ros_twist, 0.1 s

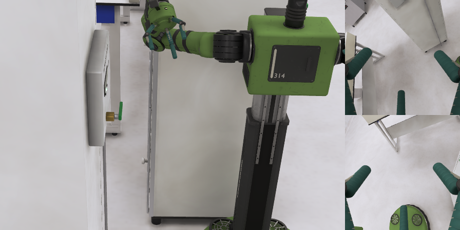R 225 -407 1310, 84 21 -50, 29 -95 9, 102. L 403 67 1379, 6 -86 -51, -99 3 -17, 102. Camera 1785 -480 2052, -85 5 -53, 3 100 4

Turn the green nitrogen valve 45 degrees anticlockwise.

right_twist: {linear: {x: 0.092, y: -0.029, z: 0.005}, angular: {x: -0.48, y: 0.31, z: -0.39}}
right_gripper: {position: 0.102}
left_twist: {linear: {x: 0.000, y: 0.000, z: 0.000}, angular: {x: 0.00, y: 0.00, z: 0.00}}
left_gripper: {position: 0.102}
